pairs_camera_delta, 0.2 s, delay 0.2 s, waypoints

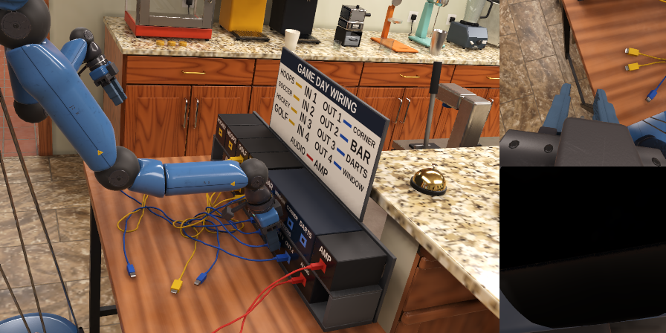R 57 197 1434, 22 80 56, 36 46 -81, 28. L -434 -225 1825, 47 82 32, -10 41 -91, 34. Base. Camera 1662, 14 -89 -44

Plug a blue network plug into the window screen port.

R: position x=-4 y=-15 z=-10 rotation rx=+0.1 ry=-0.2 rz=+0.1 grip=-1 | L: position x=+0 y=+0 z=+0 rotation rx=+0.0 ry=-0.2 rz=+0.1 | base forward=+0 left=+0 turn_left=+0.0
